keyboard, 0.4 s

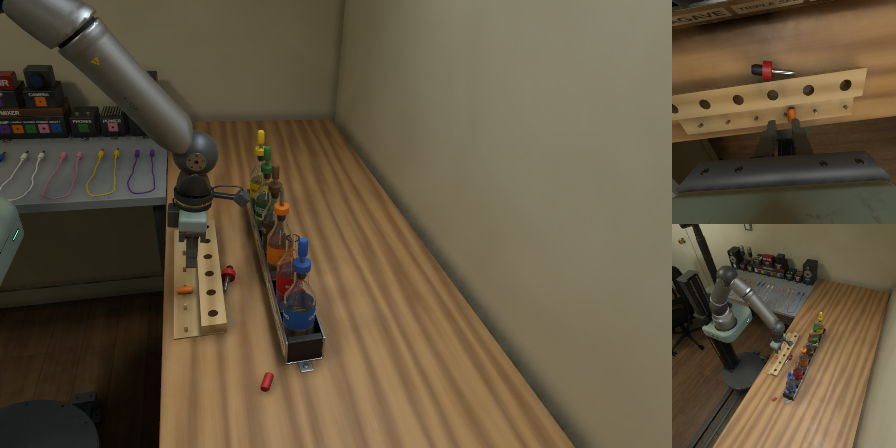R -236 573 749, -10 99 -2, 22 0 -97, 21. Base. Camera 655, 5 53 85, 100 -9 0

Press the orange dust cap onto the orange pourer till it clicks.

> d2 f3 s2 k1 e2 j3 z10
